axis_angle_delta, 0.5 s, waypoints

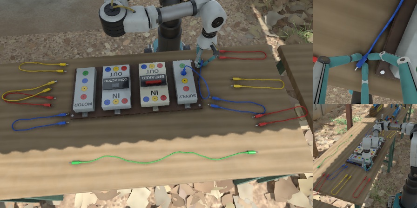R 441 99 11, 0 1 -100, -25 -97 -1, 15, tips 0 -14 199, 12 7 199, -12 7 199. Base. Camera 1069 -156 876, -44 2 -90, 8 100 -2

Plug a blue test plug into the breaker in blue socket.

position: 0.0 -0.2 -0.8; rotation: -0.83 0.54 -0.15 0.5; gripper: 0.0; thumb: 0.0 1.6 -0.6; index: -1.5 -1.3 -0.7; middle: 1.3 -1.3 -0.5
base: 0.0 0.0 0.0
